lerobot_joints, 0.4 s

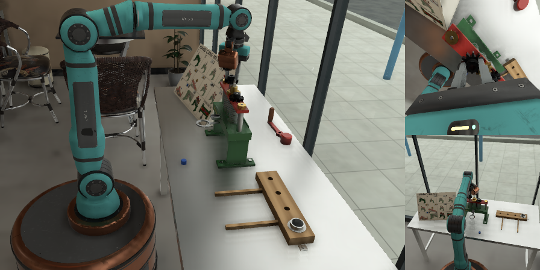R joints -7 -4 96 0 89 126, 610 67 302, 0 0 -100, 88 -48 0, 28. Base. Camera 255 -1240 810, 16 85 -50, 99 -16 5
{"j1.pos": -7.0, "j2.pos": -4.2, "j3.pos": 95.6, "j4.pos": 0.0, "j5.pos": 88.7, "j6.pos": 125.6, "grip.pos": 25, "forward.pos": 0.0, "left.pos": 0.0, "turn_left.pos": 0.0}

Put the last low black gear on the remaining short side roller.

{"j1.pos": -7.0, "j2.pos": -4.3, "j3.pos": 96.0, "j4.pos": -0.1, "j5.pos": 88.3, "j6.pos": 125.6, "grip.pos": 14, "forward.pos": 0.1, "left.pos": 0.0, "turn_left.pos": 0.0}
